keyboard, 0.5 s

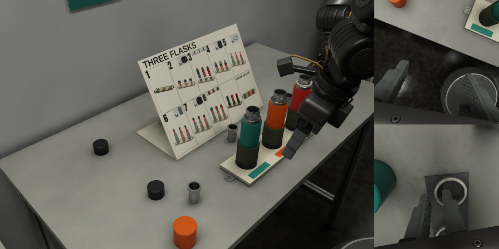R 462 658 1077, 0 100 1, -79 0 62, 17. L 210 415 529, -21 96 16, 60 0 80, 74. Base. Camera 687, 0 58 81, 100 0 0

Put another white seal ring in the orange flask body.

R> a1 f3 s1 x10
